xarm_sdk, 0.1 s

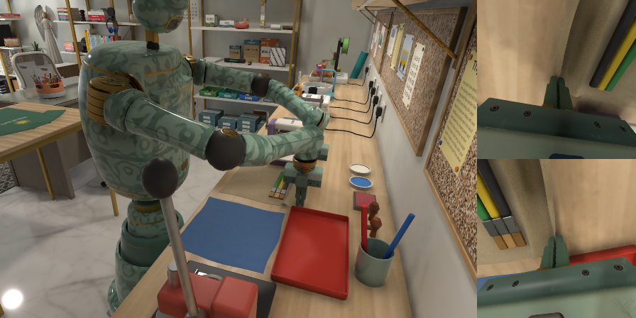R 559 -72 863, 1 -1 -100, 99 -11 1, 2. L 585 118 863, 0 0 -100, -99 12 0, 2. Base. Camera 523 -892 1393, -18 88 -44, 98 21 2
right.set_servo_cartesian([558.9, -71.6, 863.3, 179.1, 0.3, 83.8])
right.set_gripper_position(16)
left.set_servo_cartesian([585.1, 117.9, 863.3, -179.7, -0.2, -96.8])
left.set_gripper_position(17)
base.move(0.0, 0.0, 0.0)

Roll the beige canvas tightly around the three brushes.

right.set_servo_cartesian([551.8, -71.4, 867.7, 178.7, 0.3, 83.8])
right.set_gripper_position(0)
left.set_servo_cartesian([578.1, 119.2, 868.7, -178.8, -0.3, -96.8])
left.set_gripper_position(0)
base.move(-0.1, 0.0, 0.0)
